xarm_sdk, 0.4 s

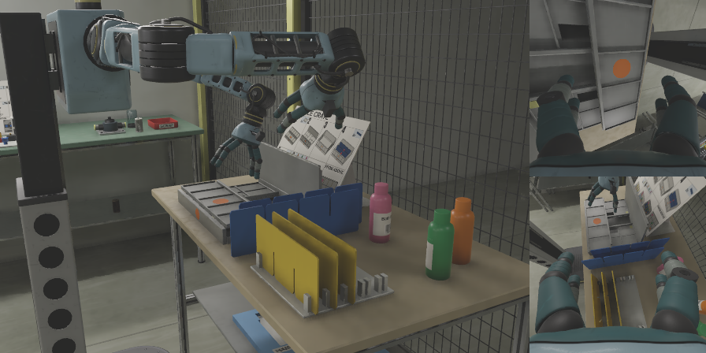R 424 -422 341, 13 75 -64, 98 -17 0, 112, tips 19 -66 131, 19 66 131, -19 66 131, -19 -66 131. L 422 -5 138, -40 0 -92, -92 1 40, 112, tips 19 66 131, 19 -66 131, -19 -66 131, -19 66 132. Base. Camera -138 -1371 525, 42 87 -27, 90 -44 -2
right.set_servo_cartesian([423.8, -422.2, 341.5, -179.7, -49.8, 79.8])
right.set_gripper_position(850)
right.move_thumb(18.6, -65.9, 131.1)
right.move_index(18.6, 65.7, 131.2)
right.move_middle(-18.6, 65.7, 131.2)
right.move_ring(-18.6, -65.7, 131.2)
left.set_servo_cartesian([422.4, -4.5, 138.1, 156.3, -0.3, -90.3])
left.set_gripper_position(850)
left.move_thumb(18.6, 65.9, 131.1)
left.move_index(18.6, -66.1, 131.0)
left.move_middle(-18.6, -66.1, 131.0)
left.move_ring(-18.6, 66.0, 131.6)
base.move(0.0, 0.0, 0.0)

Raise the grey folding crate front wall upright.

right.set_servo_cartesian([423.3, -422.0, 341.7, -179.7, -49.9, 79.8])
left.set_servo_cartesian([420.4, -3.8, 90.1, 156.1, -0.3, -90.3])
left.move_index(18.6, -66.2, 131.0)
left.move_middle(-18.6, -66.2, 131.0)
left.move_ring(-18.6, 65.7, 131.6)
base.move(0.0, 0.1, 0.0)
